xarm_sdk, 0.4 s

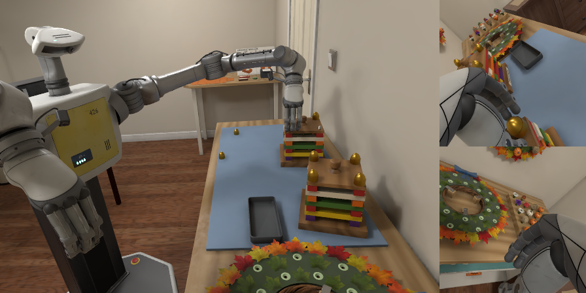R 544 -341 260, 0 0 -100, 98 -17 0, 30, tips 15 28 134, 25 73 135, 7 74 135, -11 74 132. L 668 442 171, -1 1 -100, -32 95 1, 36, tips 14 -24 134, 25 -76 135, 7 -76 135, -12 -77 132. Base. Camera 928 -536 558, -45 79 -42, 88 47 -8
right.set_servo_cartesian([544.3, -341.0, 260.2, 179.9, 0.2, 80.0])
right.set_gripper_position(243)
right.move_thumb(14.8, 27.6, 133.8)
right.move_index(24.9, 73.3, 135.5)
right.move_middle(6.6, 73.6, 135.5)
right.move_ring(-11.4, 74.3, 131.6)
left.set_servo_cartesian([668.2, 441.5, 171.1, 179.5, -0.4, -161.3])
left.set_gripper_position(293)
left.move_thumb(14.3, -24.3, 133.7)
left.move_index(24.8, -76.3, 135.0)
left.move_middle(6.7, -76.3, 135.3)
left.move_ring(-11.8, -77.3, 131.7)
base.move(0.0, 0.0, 0.0)

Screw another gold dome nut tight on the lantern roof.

right.set_servo_cartesian([543.7, -340.8, 260.6, 179.9, 0.2, 80.0])
right.set_gripper_position(246)
right.move_thumb(14.7, 27.7, 133.8)
right.move_index(24.9, 73.2, 135.5)
left.set_servo_cartesian([667.2, 441.7, 171.3, 179.7, -0.1, -115.1])
left.move_thumb(13.8, -24.5, 133.7)
left.move_middle(6.7, -76.4, 135.3)
